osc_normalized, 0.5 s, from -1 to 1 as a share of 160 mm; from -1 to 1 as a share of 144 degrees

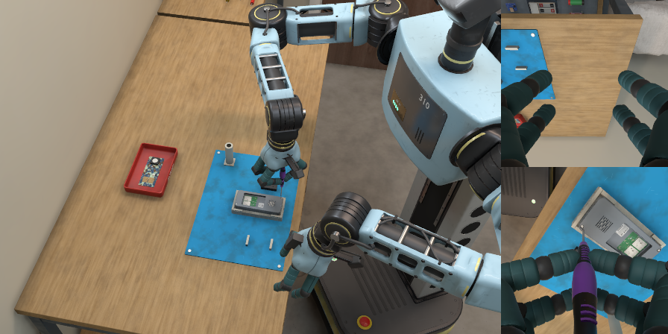R 400 -47 87, 1 -2 -100, 99 15 1, 3, tips 18 -10 107, 19 9 107, -19 5 109, -19 -5 109. L 479 232 178, 31 -17 -94, 49 87 0, 58, tips 19 37 131, 19 -36 131, -19 -37 131, -19 36 131. Base. Camera 707 680 1135, -19 -59 -79, -95 31 0

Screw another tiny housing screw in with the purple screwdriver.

[0.061, 0.051, -0.002, 0.001, 0.002, 0.276, 1.00, 0.000, 0.000, 0.000, 0.000, 0.000, 0.000, 0.000, 0.000, 0.000, 0.000, 0.000, 0.000, 0.000, 0.000, 0.000, 0.000, 0.000, 0.000, -0.04, 0.000, 0.000, 0.000, 0.000, 0.000, 0.000, 0.000, 0.000, 0.000, 0.000, 0.000, 0.000, 0.000, 0.000, 0.000]
